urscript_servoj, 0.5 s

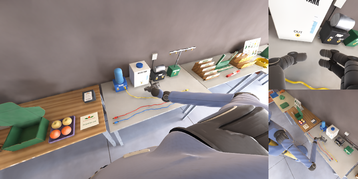R joints 10 65 -49 120 20 -67 143, 694 -493 126, 72 -36 -59, -23 -93 29, 32, tips 0 -28 159, 15 26 160, -15 27 160. Torso joints 876. Base. Head -24 49. Camera 124 -39 889, 60 -26 -76, -41 -91 0
servoj([0.1791, 1.1407, -0.8520, 2.0867, 0.3435, -1.1747, 2.4941])
rq_move(201)
set_thumb([0.000, -0.028, 0.159])
set_index([0.015, 0.026, 0.160])
set_middle([-0.015, 0.027, 0.160])
set_torso([0.876])
set_base([0.000, 0.000, 0.0000])
set_head([-0.4177, 0.8560])

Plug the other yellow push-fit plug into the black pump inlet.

servoj([0.0320, 1.2458, -0.7105, 2.0527, 0.2528, -1.2350, 2.7626])
set_index([0.015, 0.027, 0.160])
set_middle([-0.015, 0.026, 0.160])
set_torso([0.877])
set_base([0.000, 0.000, -0.0002])
